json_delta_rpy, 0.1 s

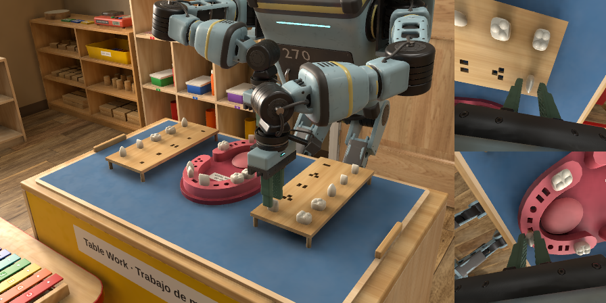R 380 8 90, -1 1 -100, 98 -21 -1, 14. L 642 203 77, 0 0 -100, 100 0 0, 28. Base. Camera 1343 658 586, -70 -57 -43, -62 79 -5

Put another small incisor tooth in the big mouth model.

{"right": {"position": {"x": 0.0, "y": 0.0, "z": -7.5}, "grip": 0.07}, "left": {"position": {"x": 0.1, "y": 0.1, "z": -4.2}}}
